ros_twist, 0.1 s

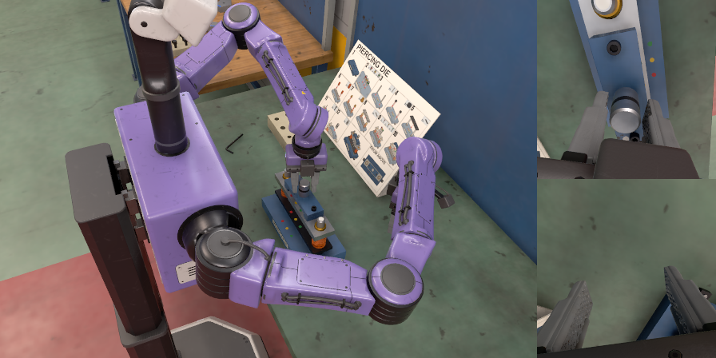R 541 -140 153, 0 0 -100, -81 -59 0, 72. L 357 24 185, 0 0 -100, -94 34 0, 37. Base. Camera -37 -735 1077, 26 65 -71, 93 -37 -1

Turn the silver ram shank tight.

right_twist: {linear: {x: 0.000, y: 0.000, z: 0.000}, angular: {x: 0.00, y: 0.00, z: 0.00}}
right_gripper: {position: 0.072}
left_twist: {linear: {x: 0.001, y: -0.002, z: -0.005}, angular: {x: 0.00, y: 0.01, z: 2.14}}
left_gripper: {position: 0.037}
cmd_vel: {linear: {x: 0.000, y: 0.000}, angular: {z: 0.00}}
